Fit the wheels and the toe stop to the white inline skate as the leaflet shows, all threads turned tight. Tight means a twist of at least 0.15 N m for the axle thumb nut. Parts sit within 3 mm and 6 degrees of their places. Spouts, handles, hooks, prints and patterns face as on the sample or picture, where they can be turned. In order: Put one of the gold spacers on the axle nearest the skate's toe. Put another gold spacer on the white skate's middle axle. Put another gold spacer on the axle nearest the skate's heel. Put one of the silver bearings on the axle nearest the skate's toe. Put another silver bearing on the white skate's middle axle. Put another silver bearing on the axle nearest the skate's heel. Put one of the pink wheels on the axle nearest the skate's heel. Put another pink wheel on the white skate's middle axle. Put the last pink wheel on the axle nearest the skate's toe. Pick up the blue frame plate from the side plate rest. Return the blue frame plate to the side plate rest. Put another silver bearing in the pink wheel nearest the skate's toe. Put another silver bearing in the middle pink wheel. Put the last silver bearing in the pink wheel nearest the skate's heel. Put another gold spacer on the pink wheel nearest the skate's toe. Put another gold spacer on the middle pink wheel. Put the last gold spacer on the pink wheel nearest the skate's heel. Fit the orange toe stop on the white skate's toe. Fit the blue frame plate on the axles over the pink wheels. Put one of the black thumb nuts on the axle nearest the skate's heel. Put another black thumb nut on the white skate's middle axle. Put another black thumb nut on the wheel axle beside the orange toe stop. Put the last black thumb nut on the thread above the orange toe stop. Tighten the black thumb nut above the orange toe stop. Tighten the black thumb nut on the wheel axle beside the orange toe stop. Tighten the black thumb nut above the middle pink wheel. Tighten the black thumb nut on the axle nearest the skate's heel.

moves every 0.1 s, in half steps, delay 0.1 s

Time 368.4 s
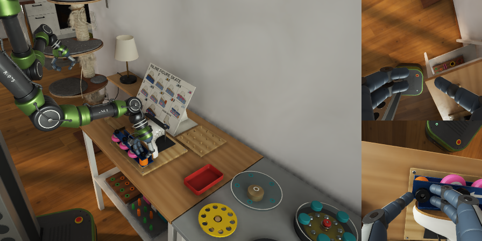C534 R458717496495600503419494558028t500477646i512522647m488522647e381637452 L327682638500600500598500522039t500528629i512473631m488473630e322642550

hold
Rt500505500i500494499m500495500
hold
Rt500505500i500494500m500495500
Ri500495500m500495500
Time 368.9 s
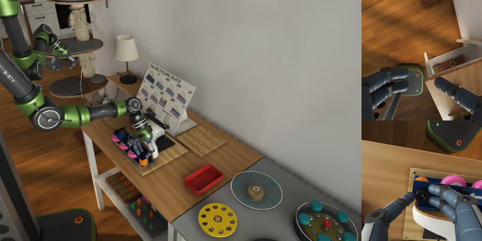C534 R458717496496600503418495557021t500481646i512519647m488519647e381637452 L327682638500600500598500522039t500528629i512473631m488473630e322642550

Rt500501500i500499500m500499500
Rt500505498i500497498m500496498
R501500497t500509496i500494497m500494497
Rt500512495i500492497m500491497
R499498498500514500500
R498498497500540500500
R498498497500572500500t500509497
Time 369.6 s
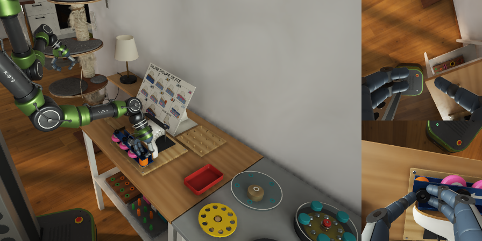C534 R458717496496600503419495559017t500483645i512517646m488517647e381637452 L327682638500600500598500522039t500528629i512473631m488473630e322642550

R496498498500604500500
R496498498500626500500
R496498498500636500500
R496498498500640500500
R496498498498642501500
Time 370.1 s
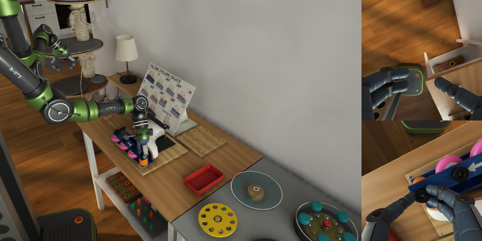C534 R458717496499600506474494596017t500482645i512516646m488516646e389633459 L327682638500600500598500522039t500528629i512473631m488473630e322642550

R496498498498644501500
R497498499499644503500
R497498499499644503500
R497498499501644502500
R497498499501644502500
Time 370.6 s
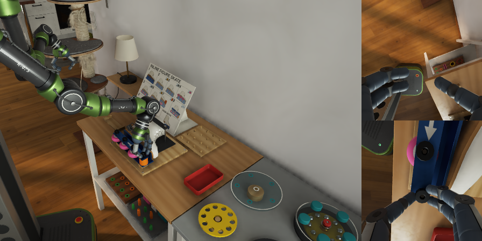C534 R457717496505600504565494576017t500482645i512516646m488516646e401626462 L327682638500600500598500522039t500528629i512473631m488473630e322642550

R497498499501644502500
R498498501501644502500
R500498500503644501500
R500500500503644501500
R500498500503644501500
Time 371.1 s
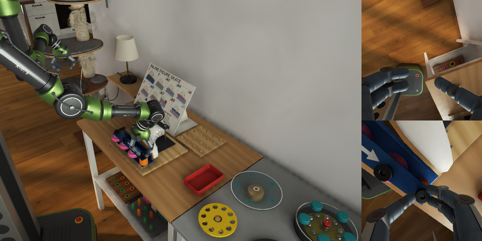C534 R457717496506600498599494488017t500482645i512516646m488516646e401628457 L327682638500600500598500522039t500528629i512473631m488473630e322642550

R500498500503644501500
R500498500502644499500
R502500499502644499500
R502498499503644498500
R502498499503644498500
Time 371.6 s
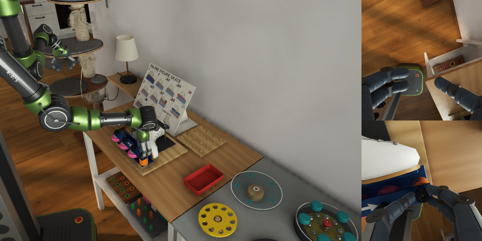C534 R457718497501600493536493407017t500482645i512516646m488516646e387636447 L327682638500600500598500522039t500528629i512473631m488473630e322642550

R501498497502644496500
R501498497502620496500
R502498499502578496500
hold
hold
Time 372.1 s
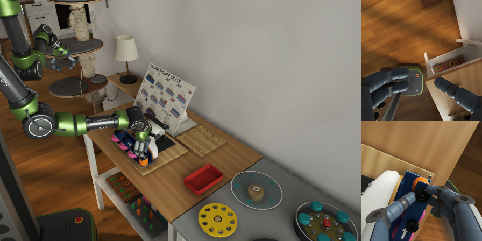C534 R458718497497600494460493408017t500482645i512516646m488516646e378640444 L327682638500600500598500522039t500528629i512473631m488473630e322642550

hold
R499498498502502499500
hold
hold
R499498498500496500500t500508498i500495499m500494498
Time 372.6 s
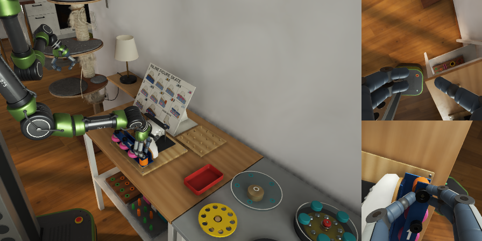C534 R458717497497600495454495411017t500482645i512516646m488516647e377640444 L327682638500600500598500522039t500528629i512473631m488473630e322642550

R499498498500484500500t500503499i500498499m500498499
R497498499499446498500t500499500i500501500m500501500
R497498499500406500500t500498500i500502500m500502500
R497498499500374500500t500497500i500503500m500503500
R496498500501358502500t500497500i500503500m500504500
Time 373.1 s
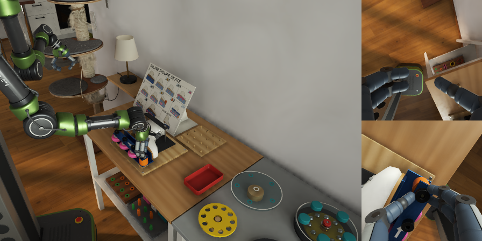C534 R457717497499600494484493401021t500480646i512518647m488518647e380639444 L327682638500600500598500522039t500528629i512473631m488473630e322642550

R497496499503352501500
R496496498503350501500
R496496498503350501500i500501500
R495496496501350502500i500501500m500501500
R495496496499352503500
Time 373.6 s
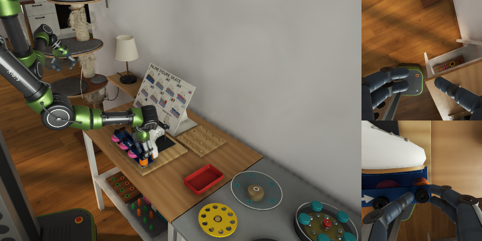C534 R457717497505600496576493435027t500477646i512521647m488521647e393634450 L327682638500600500598500522039t500528629i512473631m488473630e322642550

R495498496499352503500
R497498495499352503500
R497498495499350503500
R497496495499350503500
R497496495499350503500
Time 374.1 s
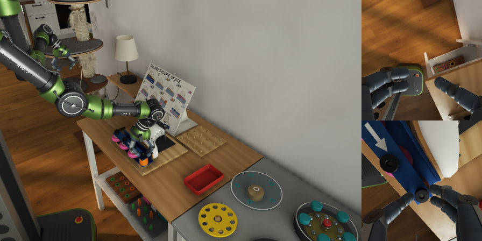C534 R457717496506600502595493531027t500477646i512522647m488522647e402626459 L327682638500600500598500522039t500528629i512473631m488473630e322642550

R500496496498352501500
R500498496498352501500
R501498494497352499500
R500500496497350499500
R502498496499350498500
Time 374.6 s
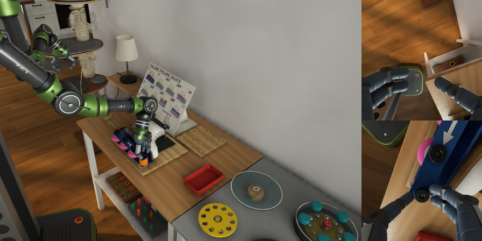C534 R458717496501600506523494597027t500477646i512522647m488522647e397628462 L327682638500600500598500522039t500528629i512473631m488473630e322642550

R501498497500350500500
R501498497499350498500
R499500498499358498500
R498500497498396497500
hold
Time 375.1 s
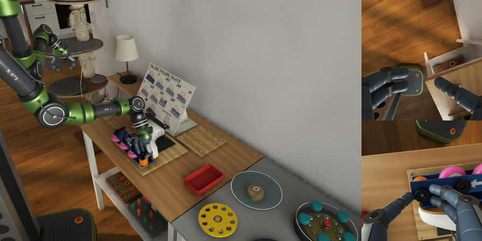C534 R458717496495600505429494571027t500477646i512522647m488522647e384636455 L327682638500600500598500522039t500528629i512473631m488473630e322642550

R500500496499476498500
hold
hold
hold
hold
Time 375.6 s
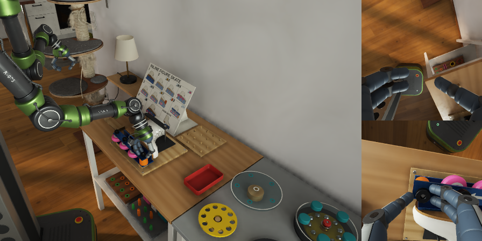C534 R458718496496600503418495557027t500477646i512522647m488522647e381637452 L327682638500600500598500522039t500528629i512473631m488473630e322642550

hold
hold
R498498497
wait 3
Rt500505500i500495500m500494500
hold
Rt500505500i500495500
Ri500495500m500500499
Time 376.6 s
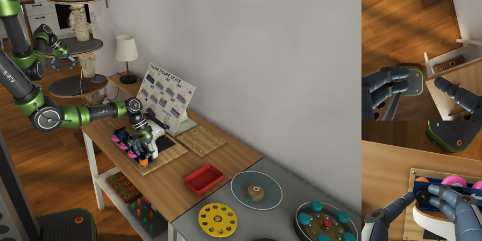C534 R458718496496600503418495557021t500481646i512519647m488519647e381637452 L327682638500600500598500522039t500528629i512473631m488473630e322642550

Ri500499499m500498499
Rt500506498i500496498m500494498
Rt500508497i500494498m500491498
Rm500492498
R498498497500514500500
R498498497500540500500
R498498497500572500500t500508497
R496498498500604500500
